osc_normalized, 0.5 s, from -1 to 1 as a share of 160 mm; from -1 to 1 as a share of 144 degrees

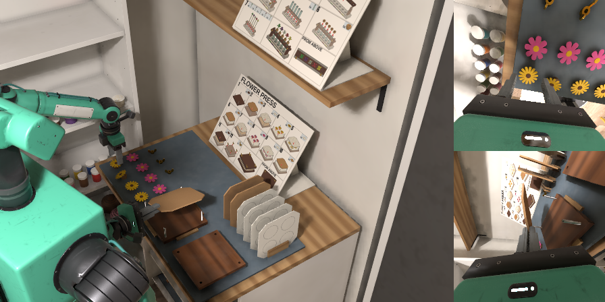R 507 113 125, 98 -7 -17, -18 -38 -91, 3. L 644 464 56, 0 0 -100, -25 -97 0, 54. Base. Camera -283 -822 1366, 59 49 -64, 64 -77 0

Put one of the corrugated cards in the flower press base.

[-0.009, 0.091, -0.180, 0.145, -0.038, -0.006, 1.00, 0.000, 0.000, 0.000, 0.000, 0.000, 0.000, 0.01, 0.000, 0.000, 0.000]
